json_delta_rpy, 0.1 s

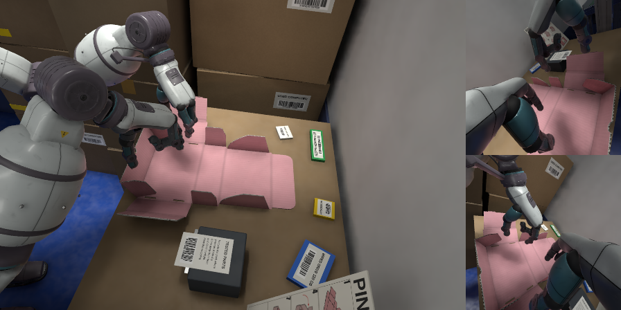R 741 -75 923, -2 -1 -100, 92 38 -2, 61, tips 21 3 153, 21 115 155, 9 54 93. L 795 75 866, -1 0 -100, -59 80 1, 38, tips 22 -17 153, 21 -97 154, 8 -54 93. Base. Camera 808 -544 1415, 16 66 -74, 98 -18 5

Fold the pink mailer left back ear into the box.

{"right": {"position": {"x": 2.7, "y": 9.4, "z": -4.8}, "rotation": {"roll": -0.1, "pitch": 0.1, "yaw": 1.5}, "grip": 0.40, "thumb": {"thumb_x": 0.1, "thumb_y": 3.1, "thumb_z": -0.1}, "index": {"index_x": 0.1, "index_y": -3.5, "index_z": -0.1}}, "left": {"position": {"x": 8.8, "y": 1.9, "z": 2.6}, "rotation": {"roll": 0.0, "pitch": 0.2, "yaw": -2.5}, "grip": 0.21, "thumb": {"thumb_x": 0.3, "thumb_y": -2.5, "thumb_z": 0.0}, "index": {"index_x": 0.5, "index_y": 3.4, "index_z": 0.0}}}
